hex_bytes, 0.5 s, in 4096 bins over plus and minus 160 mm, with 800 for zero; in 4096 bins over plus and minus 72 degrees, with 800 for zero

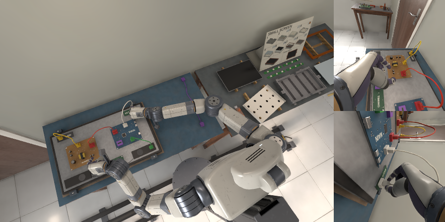R -167 1095 432, -32 66 68, -91 -2 -41, 3, tips 13 35 124, 15 62 125, 7 45 63, -10 42 56, -22 41 51. L -328 972 113, -30 74 60, 84 -8 53, 18, tips 15 -24 124, 15 -70 125, 6 -43 74, -10 -40 66, -21 -39 59. Base. Camera 1166, 4 93 36, 100 -4 0

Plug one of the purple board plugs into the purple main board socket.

8177EA8278008007FBFFF800800800800800800800800800800800800800800800800800800800800800D01800800800800800800800800800800800800800800800800800800
